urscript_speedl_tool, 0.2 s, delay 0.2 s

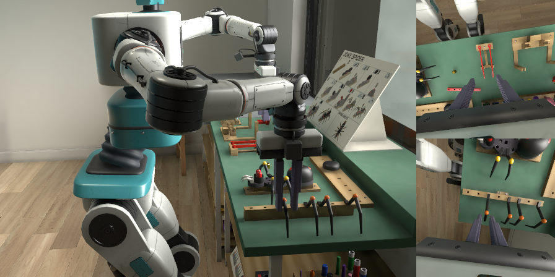R 163 426 822, 0 100 1, 100 0 7, 22. L 179 360 1349, 0 100 0, -7 0 100, 64. Base. Camera 497, -1 31 95, 100 2 0

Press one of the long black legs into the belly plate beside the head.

speedl(in_tool([0.001, 0.000, 0.022, 0.00, 0.00, 0.00]), a=5) # right
rq_move(255) # right
speedl(in_tool([0.000, 0.000, 0.000, 0.00, 0.00, 0.00]), a=5) # left
rq_move(128) # left
set_base([0.000, 0.000, 0.00])
